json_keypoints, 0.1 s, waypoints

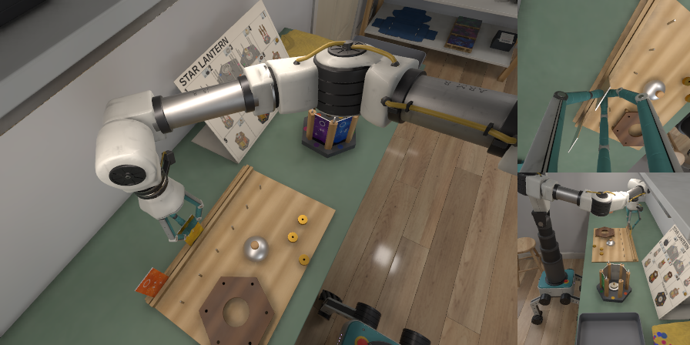R 616 -19 105, 0 0 -100, -100 2 0, 0, tips 0 -6 198, 4 3 199, -4 3 198. Base. Camera 312 67 706, 33 -41 -85, -86 -51 -8
{"arm": {"points": [616.0, -19.5, 225.3, 625.8, -19.7, 105.3, 605.8, -19.2, 105.3], "thumb": [0.0, -6.0, 197.7], "index": [3.6, 3.0, 198.6], "middle": [-3.6, 3.0, 198.4]}, "base": [0.0, 0.0, 0.000]}

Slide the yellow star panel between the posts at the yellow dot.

{"arm": {"points": [602.5, -16.6, 310.9, 633.2, -17.4, 190.9, 571.4, -16.0, 191.0], "thumb": [0.0, 18.1, 186.6], "index": [-28.3, -16.1, 179.4], "middle": [27.6, -16.2, 179.8]}, "base": [0.0, 0.4, 0.000]}
